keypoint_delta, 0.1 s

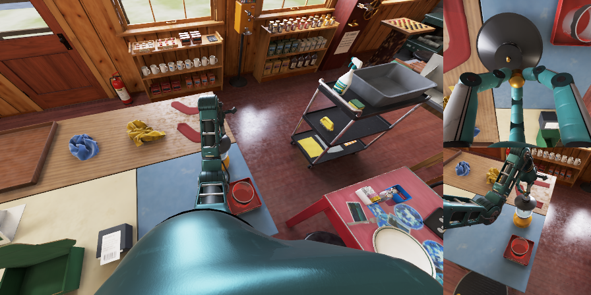R -32 593 502, 0 100 -1, -17 -1 -98, 19, tips 0 -18 152, 16 9 151, -15 9 151. Camera 1710, 0 81 58, 100 0 0

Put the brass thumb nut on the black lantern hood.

R505500516497500486503500516t500514493i485489491m515489491
